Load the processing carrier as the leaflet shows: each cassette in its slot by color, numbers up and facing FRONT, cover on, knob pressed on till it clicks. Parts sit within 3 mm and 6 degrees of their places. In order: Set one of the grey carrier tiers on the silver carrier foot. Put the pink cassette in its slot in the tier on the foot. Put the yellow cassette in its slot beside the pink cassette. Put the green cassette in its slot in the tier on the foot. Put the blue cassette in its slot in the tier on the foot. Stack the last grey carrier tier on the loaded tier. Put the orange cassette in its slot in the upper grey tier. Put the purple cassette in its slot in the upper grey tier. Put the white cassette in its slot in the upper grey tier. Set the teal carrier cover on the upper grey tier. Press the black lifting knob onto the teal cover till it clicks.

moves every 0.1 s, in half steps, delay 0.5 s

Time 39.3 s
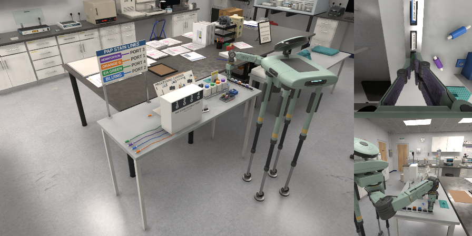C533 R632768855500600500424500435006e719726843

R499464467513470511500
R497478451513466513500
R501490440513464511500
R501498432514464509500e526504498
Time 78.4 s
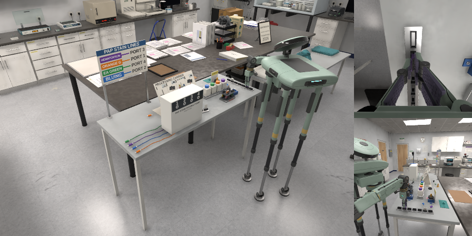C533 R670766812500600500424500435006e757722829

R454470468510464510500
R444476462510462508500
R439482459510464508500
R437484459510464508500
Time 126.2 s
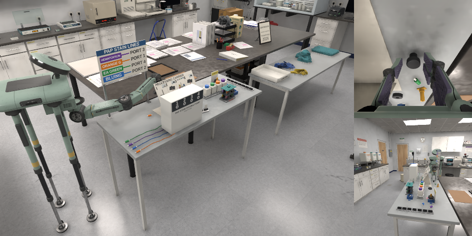C533 R469771752529593524434501575047e398734667

R500500500500500500460
R500500500500500500462
R500500500
hold
R500494500
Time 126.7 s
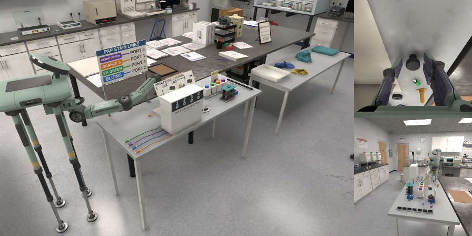C533 R469772752529593524434500575045e398735667

R500468500
R498438500
R496416499
R493404497e481446517
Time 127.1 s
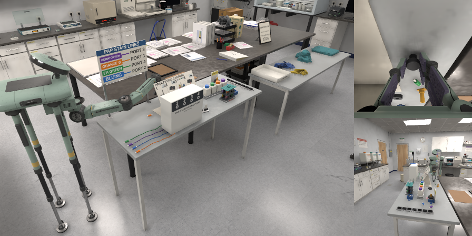C533 R469772752529593524434500575028e398735667

R483404490505498503500e487448499
R473402482509498504500e493458479
R462408470512498506500e497464453
R455412463513498505500
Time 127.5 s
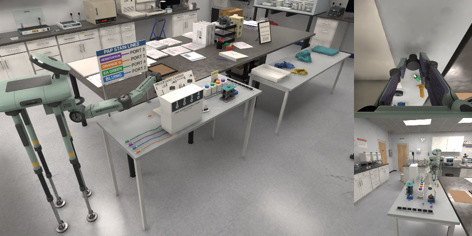C533 R469765752529593525434500575028e397732668

R446420455513500505500
R443430449512500507500
R439436442510502508500
R438444436508504506500e490484420
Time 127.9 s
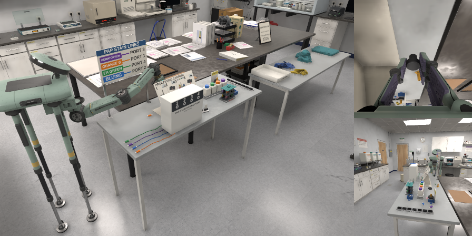C533 R465745750527592528434497575028e395722668

R439458430505504505500e487486417
R436470420501506504500e484492413
R439488414495510503500e480498414
R443504413490512500500e477498419
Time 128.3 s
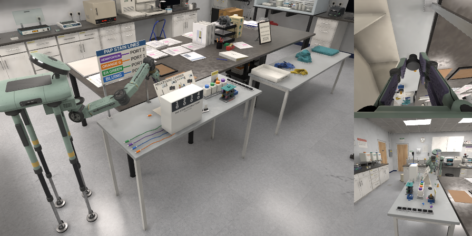C533 R454727741524590537434488574028e395716653

R451522411485516497500e474498422
R459536413481518496500e473500428
R471540427481516496500e477500446
R482534449485512497500e481498463
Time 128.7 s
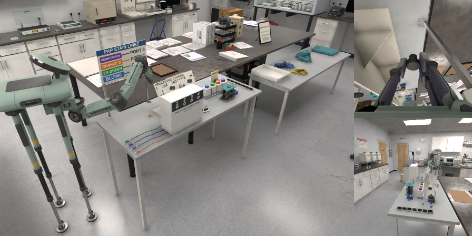C533 R441718725524589539437483576028e393714635

R491522471489506498500e490500482
R498508490
hold
hold
